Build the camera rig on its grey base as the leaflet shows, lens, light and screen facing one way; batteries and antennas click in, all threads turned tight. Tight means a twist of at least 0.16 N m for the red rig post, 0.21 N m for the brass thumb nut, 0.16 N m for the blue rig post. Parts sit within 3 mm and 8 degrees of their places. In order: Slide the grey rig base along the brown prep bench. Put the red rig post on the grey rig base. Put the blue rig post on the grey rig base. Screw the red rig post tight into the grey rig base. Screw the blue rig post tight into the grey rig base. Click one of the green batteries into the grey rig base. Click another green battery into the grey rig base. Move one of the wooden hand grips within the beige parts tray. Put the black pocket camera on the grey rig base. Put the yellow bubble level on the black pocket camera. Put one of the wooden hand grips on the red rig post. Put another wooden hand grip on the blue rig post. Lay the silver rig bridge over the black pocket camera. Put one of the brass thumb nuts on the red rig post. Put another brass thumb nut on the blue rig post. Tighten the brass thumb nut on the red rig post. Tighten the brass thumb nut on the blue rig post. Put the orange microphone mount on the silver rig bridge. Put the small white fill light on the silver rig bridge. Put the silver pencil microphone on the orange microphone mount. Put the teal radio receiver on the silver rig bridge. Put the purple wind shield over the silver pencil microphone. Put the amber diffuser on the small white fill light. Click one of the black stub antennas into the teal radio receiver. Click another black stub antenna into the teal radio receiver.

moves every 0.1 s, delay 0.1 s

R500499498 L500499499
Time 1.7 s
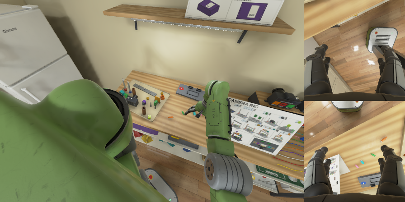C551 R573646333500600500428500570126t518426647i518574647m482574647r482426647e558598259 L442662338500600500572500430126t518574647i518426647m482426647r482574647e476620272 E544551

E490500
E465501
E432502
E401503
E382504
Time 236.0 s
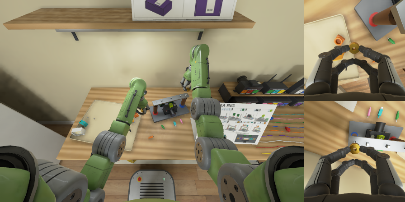C552 R565636386501600501409501458019t518484646i518519647m482505643r482496643e559596311 L484663352500600499591499458019t518517645i518482646m482495641r482504641e464607278 E500552

hold
hold
hold
hold
hold
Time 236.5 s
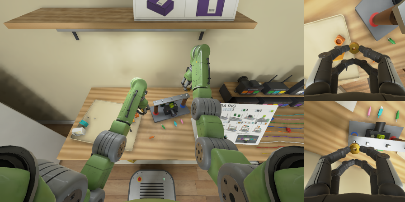C552 R565636386500600501409500458019t518484646i518519647m482505643r482496643e557596312 L484663352500600499591500458019t518517645i518482646m482495641r482504641e462607278 E500552

hold
R498508499 L514478505500501500500
R499518500499500499500 L532458510501502500500
R500518500 L543456513501503500500
R501512500499500500500t501532482i500451467 L544466513500503500500
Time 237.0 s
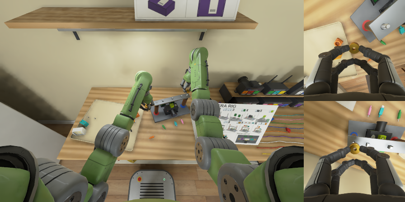C552 R566643386501600499409501458019t518484646i518519647m482505643r482496643e558599312 L499648357500600500589500455019t518517645i518482646m482495641r482504641e469599284 E500552

R501506499 L536479512
Re500499502 L526491508501501499500e515496516
L513497503501501499500
hold
hold
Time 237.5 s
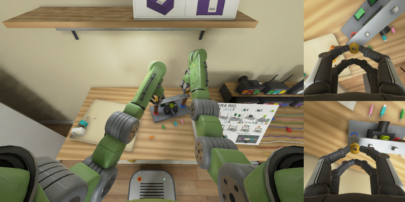C552 R566643386501600499409500458019t519484646i518519647m482505643r482496643e558599312 L508643360500600500588500453019t518517645i518482646m482495641r482504641e476593290 E500552

hold
R501501497501501500500 L499501498501500499500
R502502497501501501500 L500502497502500499500
R501500497501500501500
hold
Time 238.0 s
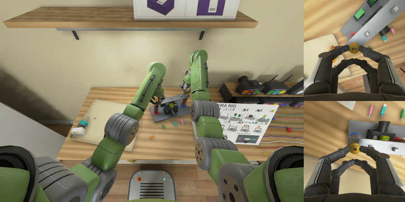C552 R566644386500600500409500459019t519484646i518519647m482505643r482496643e558600311 L508644359501600502588500453019t518517645i518482646m482495641r482504641e475595289 E500552

hold
hold
R499500498
R500500498500500501500 L499501499
R500501499 L499502499501501501500
R500503499501500501500 L499503499
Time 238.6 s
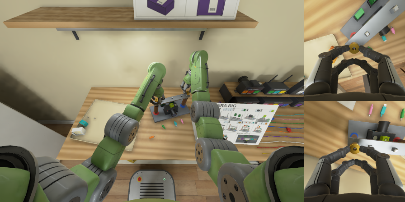C552 R566644386499600500409499459019t519484646i518519647m482505643r482496643e559601311 L508645360500600503588501453019t518517645i518482646m482495641r482504641e475595289 E500552

R499504498 L500504499500500500500t501469483i499545470
R499504498 L499505499
R499504498 L499505499
R499504498i500451466 L499505498
R499505498 L499505498
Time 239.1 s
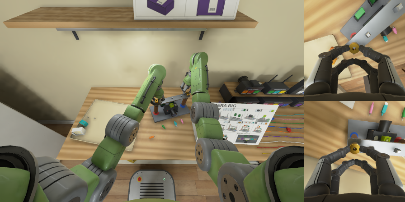C552 R566647386498600501409499459019t519484646i518519647m482505643r482496643e559603310 L508648360500600502588501453019t519517645i518482646m482495641r482504641e475597289 E500552

R499503498 L499503499
hold
hold
R501501499500512500500 L496501501500523500500
R503500499500524500500 L493500503500546500500
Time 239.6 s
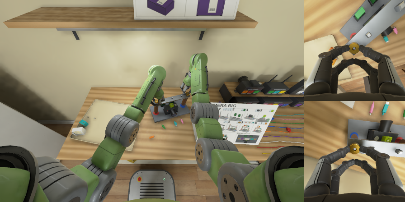C552 R567648386499600501408499461019t519484646i518519647m482505643r482496643e559603311 L508648360500600503586501449019t519517645i518482645m482495641r482504641e475598289 E500552

R504500499499528500500 L493500505500555500500
R504500498499529500500 L494500506500555500500
R504500498500529500500 L496500507500555500500
R504500497500529500500 L498501507500555500500
R504500496500529500500 L500500507501555500500
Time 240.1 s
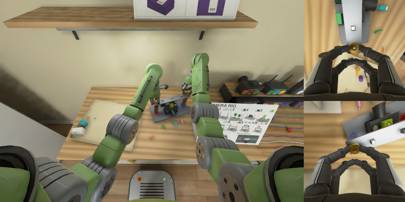C552 R569648386499600501401499513019t519484646i518519647m482505643r482496643e560605311 L506648364503600501501501400019t519517645i518482645m482495641r482504641e474601294 E500552

R504500496500528500500 L502500507501555500500
R503500495500528499500 L503500506500555500500
R503500495500529499500 L504501504500555500500
R502500495500529500500t500532482i501451467 L506501503501555500500
R502500494500528500500i501451467 L507500501503554500500
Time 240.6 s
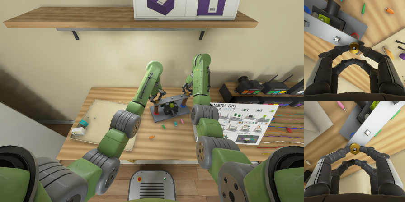C552 R571648385500600502426499567019t518484646i518519647m482505643r482496643e561608310 L508648368502600498409501458019t519516645i518482645m482495641r482504641e477602299 E500552

R502500494500528500500i501451467 L506499498512551501500
R501500494500528500500i501451467 L505498496521548500500
R500500493500528500500i501451467 L504498493526546496500
R500500493500528499500i501451467 L502498493524546492500
R500500493499528499500i501451467 L501500494514550493500
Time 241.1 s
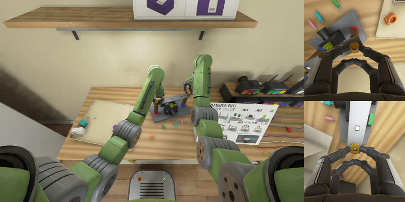C552 R572648383500600502466499594019t518484646i518519647m482505643r482496643e561610309 L511647368513596525408502540019t519516645i518482646m482495641r482504641e472621287 E500552

R499500493499529500500i501451466 L502501495505553497500t499469483i501546470
R499501493500529500500i501451466 L502501495501554499500i501546470
R498501493500528500500i501451467e499497496 L501501494500555499500i501545470e497497528
R497500493499528500500i501451467e498492495 L500501494500555499500i501546470
R497500494499528500500i502451466e498494496 L499501494500555500500i502545470e501490516
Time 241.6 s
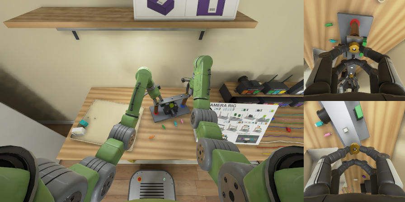C552 R572648380501600501525499597019t518484646i518519647m482505643r482496643e561611307 L514647364537593501496501600019t519516645i518482645m482495641r482504641e470620296 E500552

R496501494500528500500i502451466e498499497 L499502493501553505500i502545470
R496500494500528500500i502451467 L499502493504552511500i502545470
R496501494499528500500i502451466 L499504492512548517500i502546470
R495501494499528500500i502451467 L498505491519545520500i502546470
R494500495500528500500i502451467 L495504491517547514500i502546470
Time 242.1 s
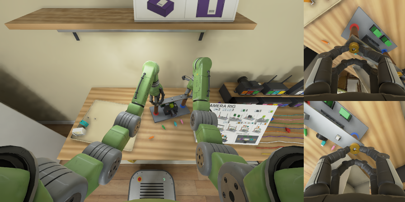C552 R571649378501600500572499570019t518484646i518519647m482505643r482496643e560613306 L513649361505600493579500562019t518516645i518482645m482495641r482504641e479612299 E500552

R494501496500526500500i502451466 L493503493510547506500i502545470
R495501497499516500500i502451466 L494502496504531502500i502546470
Ri502451467 Li502546470
Ri502451466 Li502546470
Ri502451466 Li502546470
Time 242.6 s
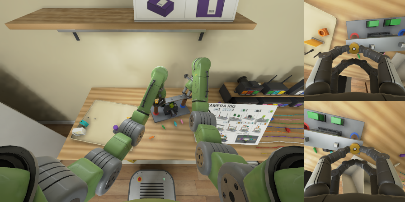C552 R570649377501600500587499549019t518484646i518519647m482505643r482496643e559614306 L511650360499600502598501520019t518516645i518482645m482495641r482504641e479616295 E500552

Rt500525488i502460478m500473482r500527482 Lt500476489i502537480m500524486r500477486
R498500498t500509497i501485495m500490495r500510495 Lt500492497i501514495m500509496r500491496
Rt500499500i500500501m500500501r500500501 L498500498t500501500i500500501m500499500r500500501
R498500498t500499500i500501500m500501500r500499500 Lt500501500i500499500r500501500
Rt500498500i500501500m500501500r500499500 Lt500501500i500498500m500499500r500501500
Rt500498500i500501499m500501499r500499499 L499500499t500501499i500498499m500499499r500502499
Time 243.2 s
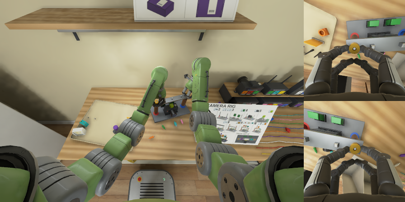C552 R570649377501600499587500549025t518482646i518522647m482508644r482493644e559614305 L511650360498600502598501521024t518520646i518479646m482492642r482507642e479616294 E500552

Rt500494500i500504499m500507500r500493500 Lt500504500i500495500m500493501r500507501
Rt500493500i500506499m500513502r500486502 Lt500506500i500495500m500488502r500513502
R499497499500497500500t500496500m500514503r500485503 L499497498500497500500t500505501i500497501m500487504r500514504
R502492501500481500500i500501500m500511502r500488502 L501493499500481500500t500502501m500490504r500511503
R505488503501464500500i500498500m500506501 L504489501500463500500m500493502r500507502
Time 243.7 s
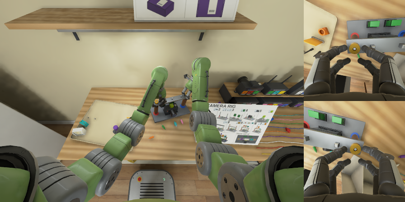C552 R571648378501600499575500566036t518476646i518527646m482522646r482478646e560612306 L512648360498600501592501540034t518525646i518475647m482479646r482521646e480614295 E500552

R505491505501453500500m500503501 L505491502500453500500m500496501r500504501
R504497506500448500500 L505496504500448500500
R502498506500446499500m500501500 L504499505500446500500
R500498507501445500500m500501500 L502499506500447500500
R498499507501445500500r500499501 L500499507501447500500
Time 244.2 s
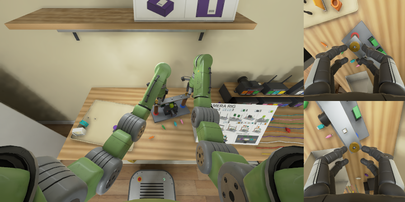C552 R572646382501600501495499600034t518476646i518525646m482524646r482476646e561607308 L514647362498600499527502596034t518525647i518475647m482476646r482522646e481605297 E500552

R497499506500446500500 L498499507501446501500
R495499505500446500500 L497499507500446500500
R493498504501446500500 L496499507500446500500
R492499503501446500500 L494499505500446500500
R492499502500446500500 L493499504500447500500
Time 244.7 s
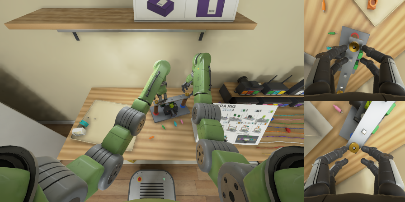C552 R570646385499600502412499547034t518476646i518525646m482524646r482475647e560602309 L513647367499600497431501572034t518525647i518475647m482476646r482524646e480597299 E500552

R491499500500446500500 L492499502500447500500
R490498499501445500500 L491499501500446500500
R491499497501445500500 L490499500501446500500
R492499495500446500500 L490499498501446500500e494502498
R493498494500446499500 L491499496500446500500
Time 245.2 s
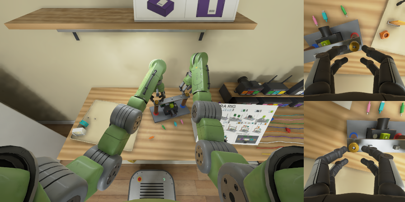C552 R565647385498600500421499439034t518476646i518525646m482524646r482475647e558598309 L509647368502600499405501469034t518525647i518475647m482475646r482524646e477595298 E500552

R493499492501446500500e498496499 L491500495500446500500e494501496
R494500491500446500500e499502498 L492500493500446500500e495505495
R496499491500445500500 L494499492500447500500
R498499491500445500500e499498499 L496499491500446500500e497504493
R500499491500449502500e500501500 L497500491500448500500e498504494
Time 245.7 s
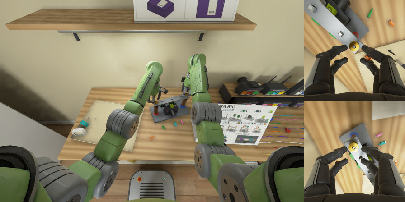C552 R564647381498600498512499401034t518476646i518525646m482525646r482475647e557596306 L506647365502600501477501403034t518525647i518475647m482475646r482524646e475596294 E500552

R502501494497465514500e502501502 L498503492500457500500e498501495
R505502498492481525500 L500505494500467500500e499501496
R506503500489489530500e534464531 L501508495499472500500e500507498
R504500500493495521500 L501505497500482500500
R502499499498499509500 L500502498500493500500
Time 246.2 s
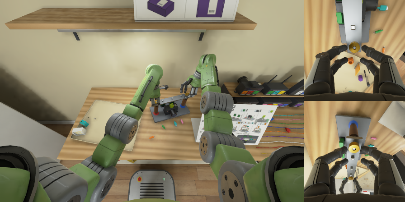C552 R564648380465592483541499409033t518476646i518525646m482524646r482475647e568587314 L506650362501600502528501404034t518525647i518475647m482475646r482524646e474598290 E500552

hold
hold
hold
hold
R498501498t500504500i500496500m500496500r500505499 L498501499t500496500i500505500m500504500r500496500
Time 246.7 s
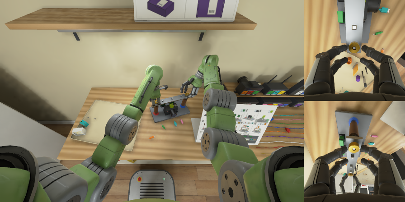C552 R565648380463591483541500409033t518476646i518525646m482524646r482475647e569587315 L506650362502600502529501404034t518525647i518475647m482475646r482524646e474598291 E500552

Rt500510500i500490500m500490500r500506499 L498502499t500490500i500510500m500509500r500491500
R498500498t500505500i500490500m500495500r500506500 L498501498t500495499i500507499m500506499r500494499
R498499497t500505500i500495500m500495500r500505500 Lt500489496i500517494m500516494r500484494
Rt500499499i500501499m500496500r500504500 Lt500489495i500517493m500514494r500485494
R498499498500503500500t500502499i500497499m500499500r500501500e500508500 L498499499500504500500t500487495i500521492m500516494r500484494e501499502
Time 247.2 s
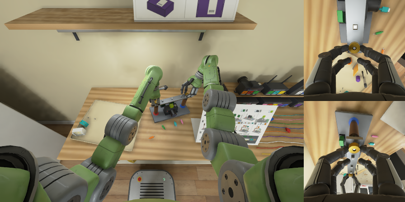C552 R564648380463591483541500409023t518480647i518520647m482517647r482482646e569587314 L505650362502600502529501404022t518518646i518480647m482490642r482509642e474598290 E500552

R498500500500521500500t500515494i500479491m500482492r500518492e500508499 L498499502500522500500t500486495i500522491e501503507
R498499501500540499500t500527487i500462480m500467480r500533481 L498499505500542500500i500523491m500508498r500492498
R499499501500549500500t500534481i500453469m500459471r500541472 L500499506500552499500t500484494i500523490m500509496r500491496
R499499501500551499500m500469478r500531479 L501499506500555499500i500524490m500510496r500490496
R499499502497549493500t500534480i500455470m500470479 L503499506500556500500t500483493i500526488m500511494r500489494
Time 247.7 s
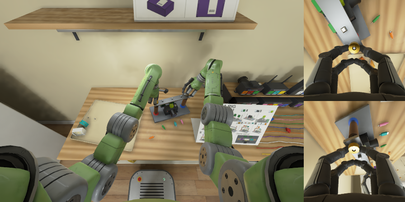C552 R564648382464593513464499407019t518482646i518516646m482504641r482495641e567603301 L506650366503600500447501415020t519517646i518481646m482494642r482505642e474600294 E500552

R498500503492546486500t501534481i500456471m500471480r500529480 L504499504500556500500i500527488m500512494r500488494
R498502504484544481500t501533481i500457472 L505499502500555499500t499482492i500529487m500513493r500487493
R499502504479543481500t501533482i500457473m500472481r500528481 L506499500502555500500t499481492i500530486m500514493r500486492
R502501502483546488500 L506498498510553501500i500532485m500515492r500485492
R504499499492550496500 L506496494519550501500t500480491i500533484m500516491r500484491
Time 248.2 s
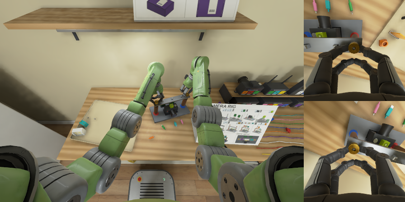C553 R566650385498600502409499458019t518482646i518517646m482504641r482495641e559600306 L509650367502600504400502491020t518517646i518481647m482494642r482505642e477604295 E500552

R506498496498552499500t500532483i500458474m500473482r500527482 L504496491525547497500t500479490i500534482m500517490r500483490
R506498495499553500500i500459475r500527483 L502497490526547492500i500535482m500518490r500482489
R505498494499552500500t501531483m500474483r500526483 L501498491517550492500t500478489i500536481m500519489r500481488
R504499493499552500500 L501499492506553496500t500477489i500537480m500520488r500480488
R503499492499552500500t501530484r500526484 L500500493501555499500t500476488i500537479m500521487r500479487
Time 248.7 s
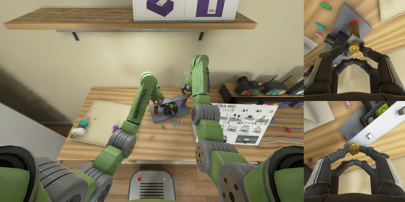C552 R570650385500600502415499552019t518482646i518517646m482504641r482495641e560605308 L513648366528593523435501576019t518517646i518482646m482494642r482505641e469621284 E500552

R502498490499552500500t501530484i499459476m500474484 L499500493500556500500t500474487i500538478m500522486r500478486
R500498489499552500500 L498500492500556500500
R499499489499552501500e500502502 L497500492500555500500t500473486i500539477m500524485r500476485e504486532
R497499489499552501500t501528485i499460476m500475484r500524484 L497500492501554504500t500472485i500540476m500525484r500475484
R495498489499552500500t501528486i499461477m500476485r500523485 L496501492504552509500t500471485i500541475r500474483e517474520
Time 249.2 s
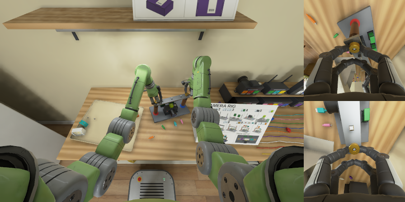C552 R572649381502600501507499600019t518483646i518518646m482504642r482495642e560608306 L513648362529595486542500591019t519517646i518482646m482495641r482505641e470612299 E500552

R494498489499552500500t501527487i499461478m500477486r500523486e498511499 L496503491511549516500e521478502
R492499490500552500500i499462478e498509499 L496504490518546521500e522495484
R491498491500552501500t501526487i499462479m500478486r500522487e498501500 L493503491518547515500e515512481
R490498493499549501500 L491501493512549507500
R491499496499532500500t500525488i499463480m500479487r500521488 L492500496506533503500
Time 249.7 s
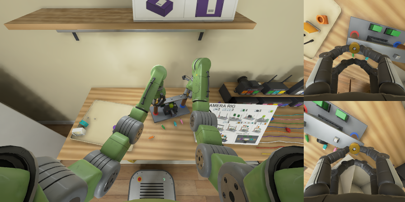C552 R570650377502600499584499554019t519483646i518518647m482504642r482495642e559612305 L511650359499600501597501525019t519517646i518482646m482495641r482504641e477612293 E500552

R494498498500512500500t500524488i499463480m500480488r500520488e500505504 Le501503499
Ri499464480 L496499498500501501500t499471485i500540476r500475484
Rt500523489i499464481
Ri499464481
hold
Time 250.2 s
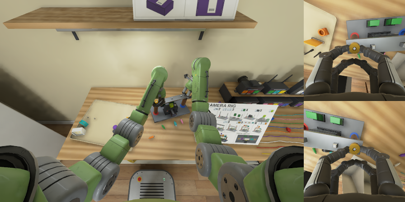C552 R570649377502600500587499549019t518483646i518518647m482504642r482494642e559613305 L510649359499600502598501520019t518517646i518482646m482495641r482504641e478612293 E500552

Rt501519491i499470486m500484491r500516491 Lt500477489i500533483m500521488r500480488
Rt500508497i500488496m500493497r500507497 Lt500491496i500514495m500508496r500492496
Rt500499500i500500501m500501500r500499500 Lt500501500i500499500m500500501r500500501
Rt500499500i500501500 L497498498m500499500r500501500
R497498499t500498500i500501500m500501500r500499500 Lt500501500i500498500m500499500r500501500
Rt500497500i500500499m500502500r500498500 Lt500500499i500497500m500498499r500502499
R499497499500497500500t500495500i500502499m500506501r500494501 L499499499500498500500t500503499i500494500m500494500r500506500
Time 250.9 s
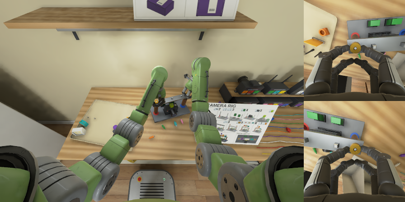C552 R570649377501600500587499549025t518481646i518523648m482507642r482492643e559613305 L511649359498600502598501521025t518522647i518481646m482492642r482507642e478612293 E500552

R501492500500482500500t500495500i500504499m500513502r500488502 L501494500500483500500t500504499i500495500m500488502r500513502
R503488502500465500500m500514503r500487503 L504488501500465500500t500504500m500487504r500514504
R504490504500454500500m500512503r500489503e502482504 L506490502500453500500t500502500m500489503r500511503e503489504
R503495505500448500500i500499500 L505496504500448500500t500499500m500493502r500507502
R502499506500446500500m500504501r500496501 L504499506500446500500m500496501r500504501
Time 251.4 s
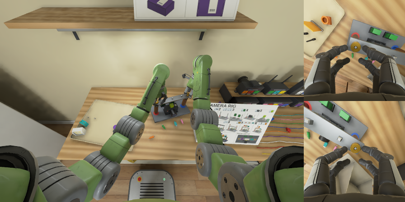C552 R571646379501600500547499588035t518476646i518526647m482522646r482478646e560608306 L513647360498600500572501569035t518526646i518476646m482479645r482521645e480607295 E500552

R501500507500446500500 L503499506500446500500
R499498507501446500500 L501499507501446500500
R496498506501446500500 L499499507501446500500
R495498505501445500500 L497499506500446500500
R494498504500446500500 L495498506500447500500
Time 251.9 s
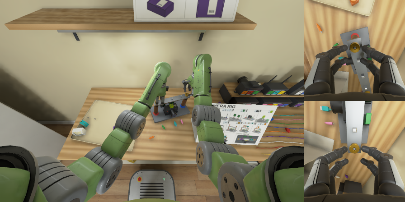C552 R571647383500600501448499586033t518476646i518525647m482524646r482476646e560603308 L514647364498600498477501597033t518525646i518476646m482476646r482524646e481599298 E500552

R492499503500446499500 L494499505500447500500
R491499502501445500500 L493499505500446500500
R491499500500446500500 L492499503500446500500
R491499499500446500500 L491499501500446500500e495499501
R491499498501445500500e498495502 L491499500501446500500e495503500
